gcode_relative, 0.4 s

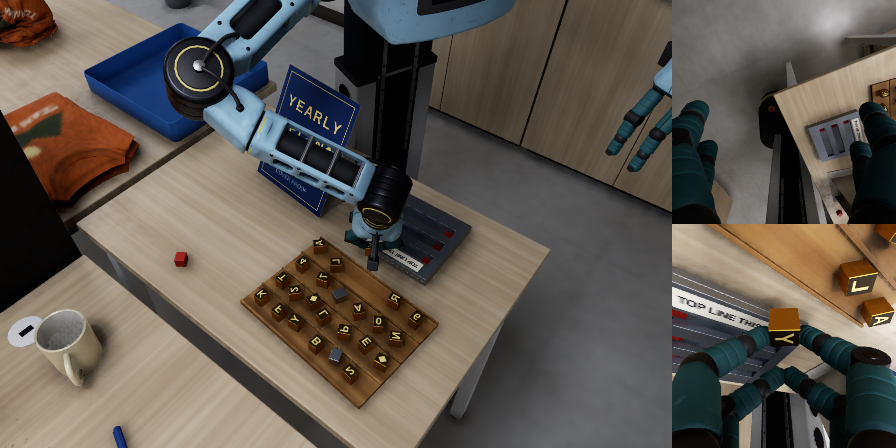R 269 -257 74, -38 19 -90, -57 -82 6, 16, tips 19 -16 130, 19 16 131, -19 6 127, -19 -6 127. L 511 38 360, 0 0 -100, 0 -100 0, 112, tips 19 66 131, 19 -66 131, -19 -66 131, -19 66 131. Base. Camera 811 -626 836, -59 32 -75, 47 88 0

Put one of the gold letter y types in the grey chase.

T1 G91 G1 X-33.6 Y24.2 Z-1.2 A-3.1 B1.2 C35.4 S1.2
